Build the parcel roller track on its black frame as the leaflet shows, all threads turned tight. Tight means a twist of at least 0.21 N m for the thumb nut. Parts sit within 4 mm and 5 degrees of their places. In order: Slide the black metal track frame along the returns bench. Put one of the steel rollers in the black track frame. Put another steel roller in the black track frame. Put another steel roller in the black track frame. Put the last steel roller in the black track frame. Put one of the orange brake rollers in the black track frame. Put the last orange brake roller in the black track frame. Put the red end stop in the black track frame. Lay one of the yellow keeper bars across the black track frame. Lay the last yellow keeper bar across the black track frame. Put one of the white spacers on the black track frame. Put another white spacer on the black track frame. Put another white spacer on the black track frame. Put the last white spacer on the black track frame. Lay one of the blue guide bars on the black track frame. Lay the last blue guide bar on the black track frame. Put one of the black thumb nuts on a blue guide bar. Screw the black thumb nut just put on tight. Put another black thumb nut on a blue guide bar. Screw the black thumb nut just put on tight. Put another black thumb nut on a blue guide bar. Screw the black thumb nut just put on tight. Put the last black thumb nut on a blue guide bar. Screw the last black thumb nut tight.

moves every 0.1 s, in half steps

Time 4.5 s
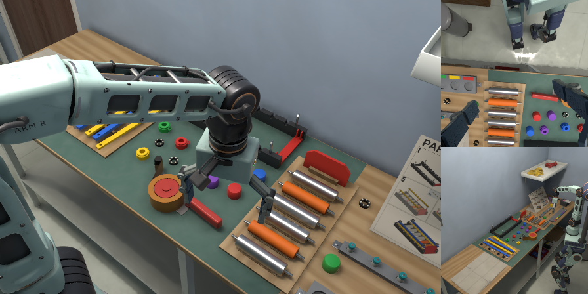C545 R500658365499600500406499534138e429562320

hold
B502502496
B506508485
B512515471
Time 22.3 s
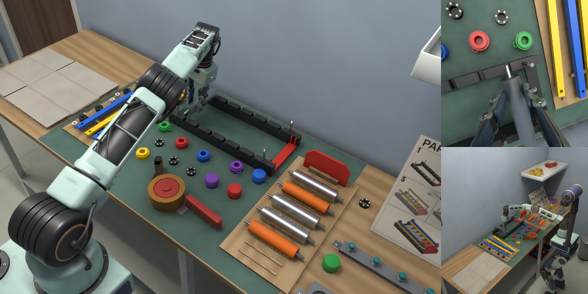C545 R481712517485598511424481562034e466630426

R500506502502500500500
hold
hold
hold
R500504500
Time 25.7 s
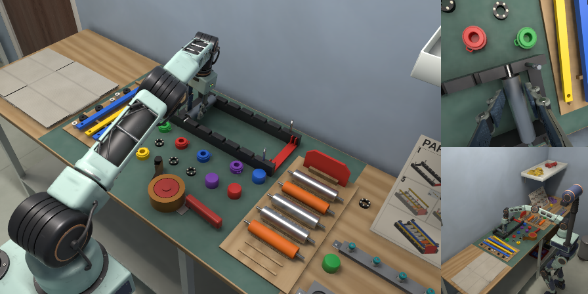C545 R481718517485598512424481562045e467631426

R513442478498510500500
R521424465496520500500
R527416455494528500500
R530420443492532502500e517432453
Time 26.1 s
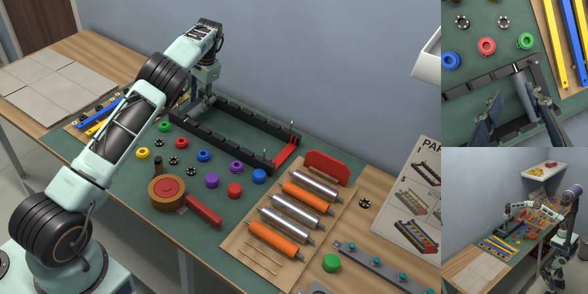C545 R485703510486598512434482573047e469617420

R536430433492534502500
R542452423492536500500
R545472415492536500500
R551490406492536500500
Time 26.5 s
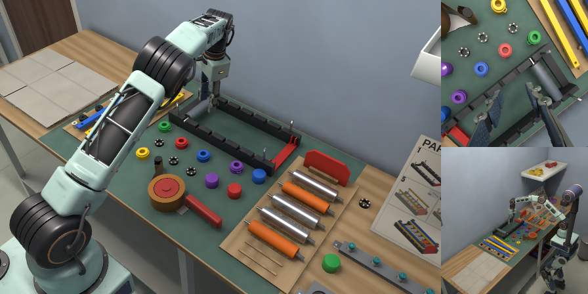C545 R493692494489599510455486588047e472602407

R555498400492536500500
R551500402494536500500
R553500400494536500500
R553500400494534500500e506468446
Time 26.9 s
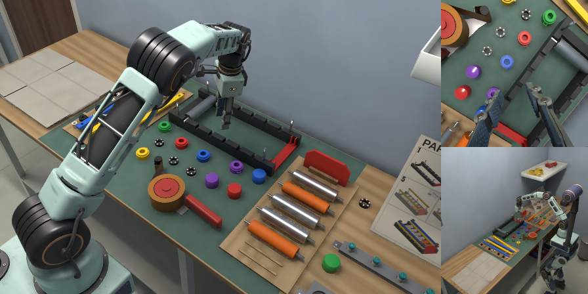C545 R505692473491599508481490598047e473591393

R555500398492536500500e506470448
R553500402494536500500e501474454
R551502402494536498500e497476458
R551510402494536498500
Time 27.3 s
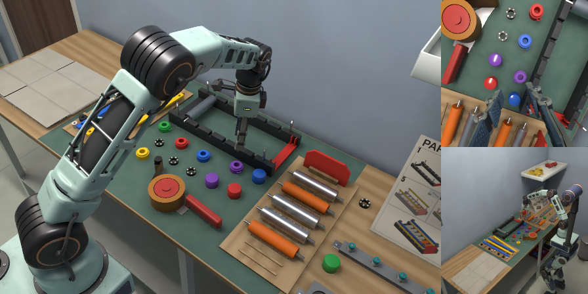C545 R516692450494600506509495599047e473585382

R549516406494536498500
R549530410494536498500
R549544410494536498500
R547550415496534498500
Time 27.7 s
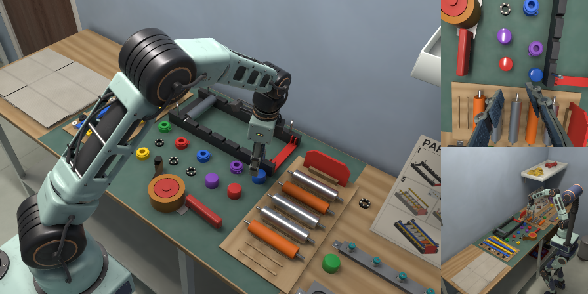C545 R527698430496600504536498593047e474583376

R545554413496536498500
R542548421496534496500
R538544429496530496500
R530532447498522498500
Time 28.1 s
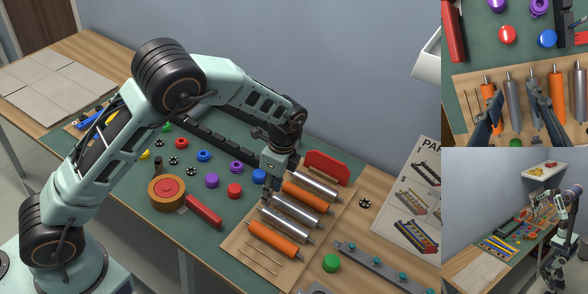C545 R536709413498600502558500581047e478586373

R519520467498514498500e514508488
R510508486e506502492
R500502496
hold
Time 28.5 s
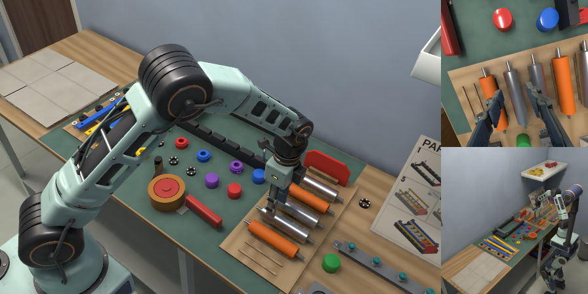C545 R538712408499600501563500578047e480587371

hold
R500510500
R498522502
R496534502
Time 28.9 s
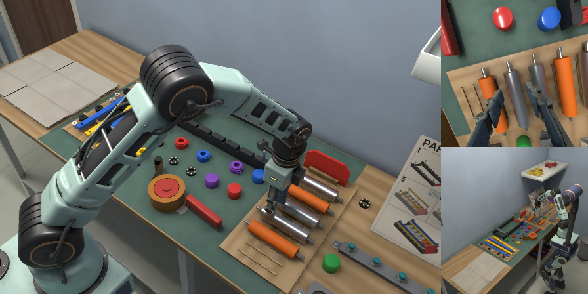C545 R538714409499600501563500578047e481588372

R496542502500502500500
R498542500
R500534500
R500522500
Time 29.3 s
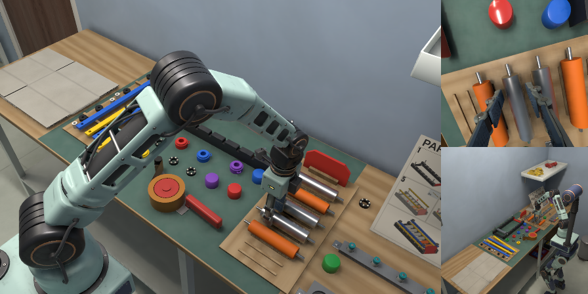C545 R538722409499600501564500577047e484591374

R500514500
R500508500
hold
hold
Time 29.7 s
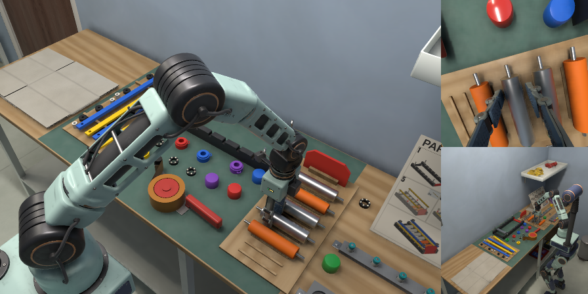C545 R538725409499600501564500577047e485593375

R500498500500500500460
R500498500500500500460
R500500500500500500460
R500500500500500500460
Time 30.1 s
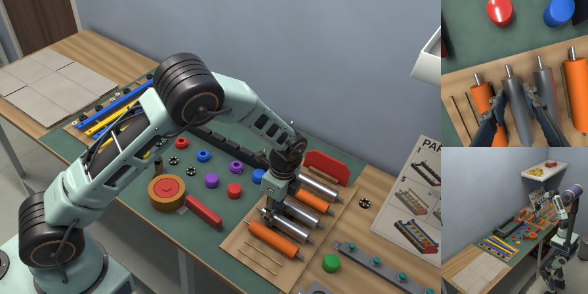C545 R538724409499600501564500577035e485592374

hold
hold
hold
hold
R500492500
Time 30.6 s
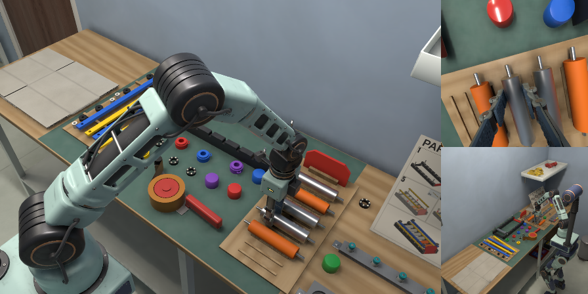C545 R538724409499600501564500577034e485592375

R500480502500498500500
R496464510500494500500
R489452520500490500500
R481446539500482500500
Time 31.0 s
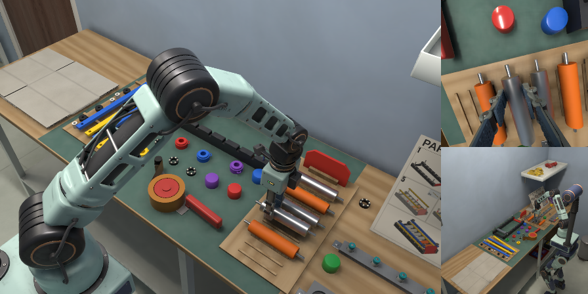C545 R537718411499600501560500580034e482589374

R474444555500474500500
R470448565500468500500
R466448571500464500500
R466450571500464500500
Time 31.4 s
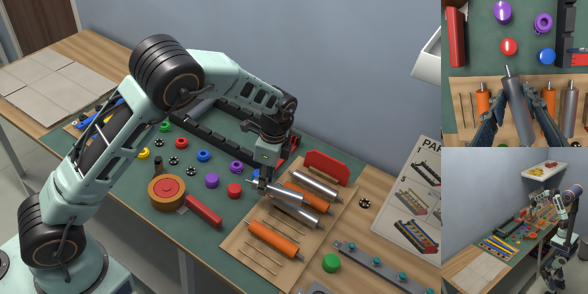C545 R530706424499600501540500592034e476585377

R466454573500464500500
R464462575500464500500e491500518
R464470577500464500500e497506522
R462482581500464500500e499512530
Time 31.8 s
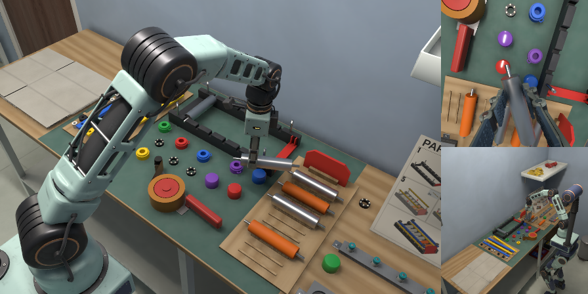C545 R523697441498600500514500599034e474585381

R460492583502464500500
R461496585502464500500
R461498587502464500500
R461500585500464500500
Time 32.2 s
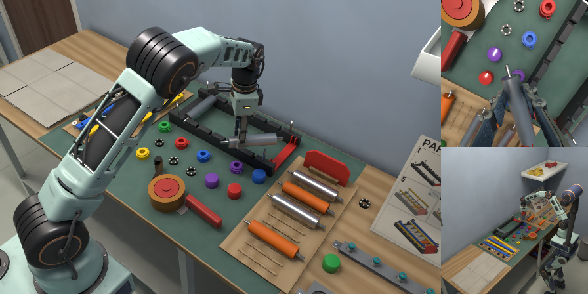C545 R514696459498600501486499599034e474590390

R459500585500464500500
R458502583502464498500
R461508585502464498500
R460516583502464500500
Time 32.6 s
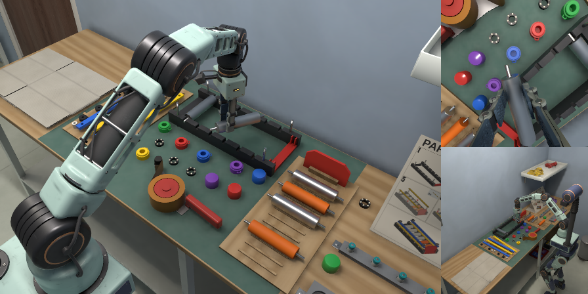C545 R506697478498600500460499592034e473598402

R460522583502464500500
R462526581502464500500
R462528579502466500500
R464530575502466500500
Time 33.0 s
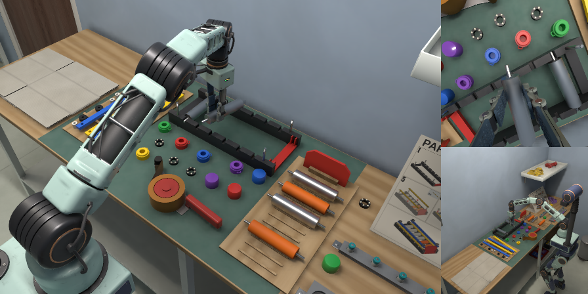C545 R497703496497600500436498577034e471612415

R466530571502468498500
R476532555502476498500
R483532537502484500500
R493526518
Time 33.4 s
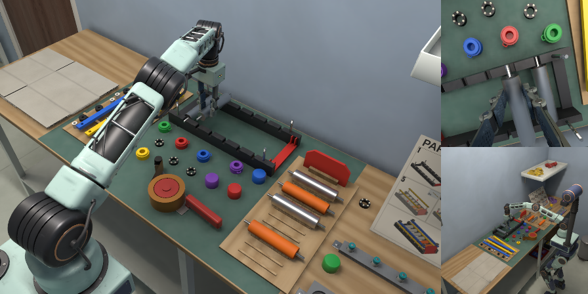C545 R492710508497600500423498564034e466626425

R498516506502498500500
R502506500
R502502500
hold
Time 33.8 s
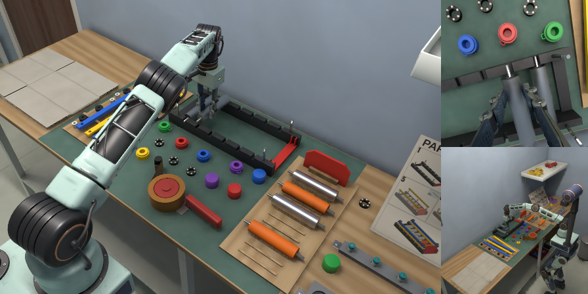C545 R492713508497600501422497563034e466627426

hold
R498502500
R498508500
R498516502
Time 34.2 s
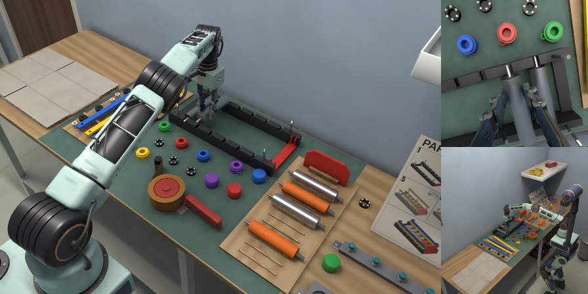C545 R491714508497600501423497563034e466628426

R498520502500498498500
R498520502
R500516500502500500500
R500516500
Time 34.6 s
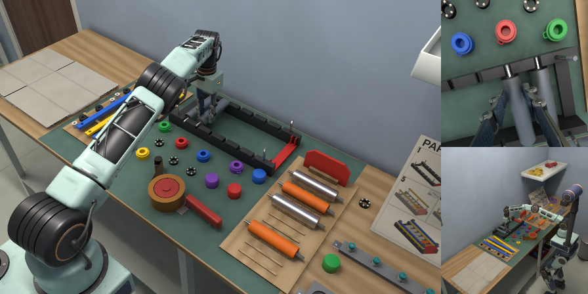C545 R491718509498600501422498563034e466629426

R500514500
R500510502
R500506500
hold
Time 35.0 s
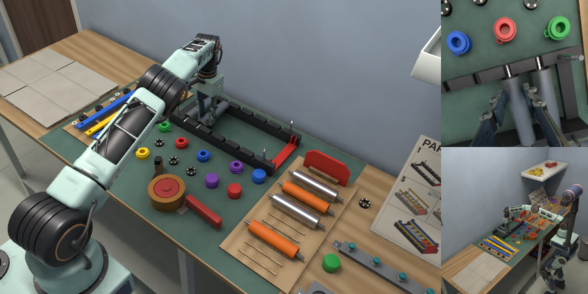C545 R491720509497600501422497563034e466630426

hold
hold
R502500500500500500510
R502500500500500500509
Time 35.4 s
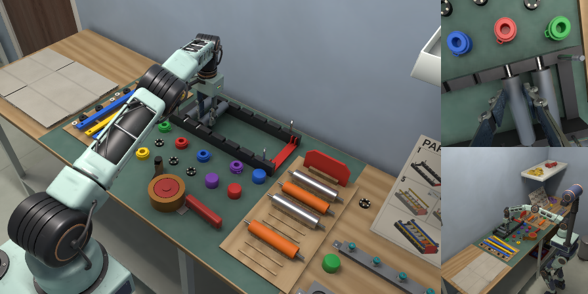C545 R491720509497600501422497563042e466630426

hold
hold
hold
hold
